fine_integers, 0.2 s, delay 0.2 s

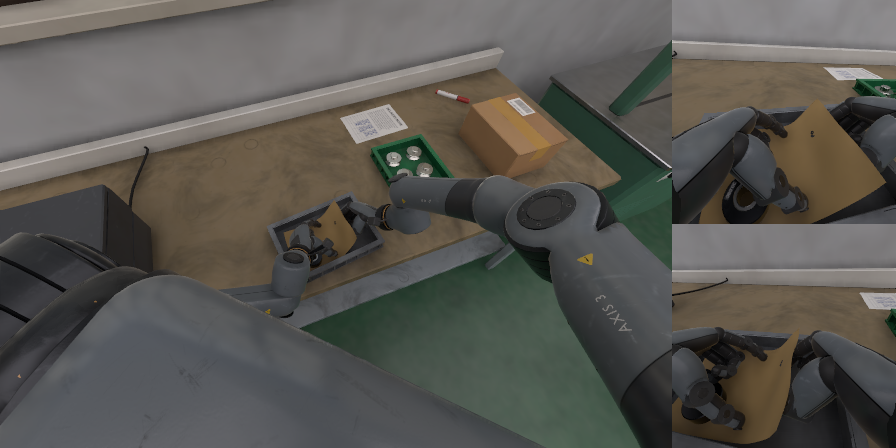R 477 174 846, -46 41 -79, 71 70 -6, 10, tips 18 27 122, 25 63 123, 6 44 70, -13 40 62. L 433 209 841, 49 -37 -79, -54 -84 5, 55, tips 17 2 123, 28 -95 125, 6 -44 75, -13 -40 66. Camera 111 27 1544, 47 21 -86, 41 -91 0
47663,17409,84576,-9915,-22892,-2647,1023,1792,2663,12220,2503,6321,12270,560,4351,6976,-1322,4035,6192,43349,20904,84106,26595,-7634,8952,5532,1670,249,12348,2796,-9479,12487,560,-4386,7461,-1313,-4035,6584

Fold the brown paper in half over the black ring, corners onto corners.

47713,17426,84572,-9914,-22888,-2641,2446,1621,1644,12351,2606,7665,12531,560,4354,7386,-1326,4036,6602,43318,20820,83729,26530,-7557,9104,5543,1667,238,12350,2779,-9537,12476,560,-4388,7470,-1318,-3960,6865
